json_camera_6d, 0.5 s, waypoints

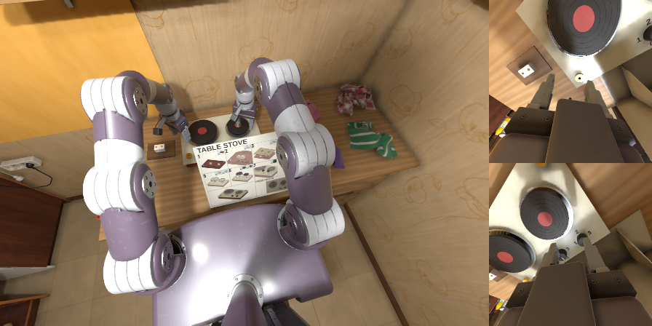R 3 -174 856, 0 48 88, 96 25 -14, 50. L -272 -121 810, 0 46 89, 85 47 -24, 60. Base. Camera 824, 0 -47 -88
{"right": {"position": [0.003, -0.174, 0.856], "rotation": [0.289, -0.839, 0.461, 0.957, 0.254, -0.138], "gripper": 0.050}, "left": {"position": [-0.272, -0.121, 0.810], "rotation": [0.526, -0.754, 0.393, 0.850, 0.467, -0.243], "gripper": 0.060}, "base": [0.000, 0.000, 0.000]}

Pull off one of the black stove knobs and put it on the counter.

{"right": {"position": [0.007, -0.161, 0.857], "rotation": [-0.241, -0.850, 0.468, 0.970, -0.209, 0.121], "gripper": 0.050}, "left": {"position": [-0.272, -0.121, 0.811], "rotation": [0.526, -0.754, 0.392, 0.850, 0.466, -0.244], "gripper": 0.060}, "base": [0.000, 0.000, 0.000]}
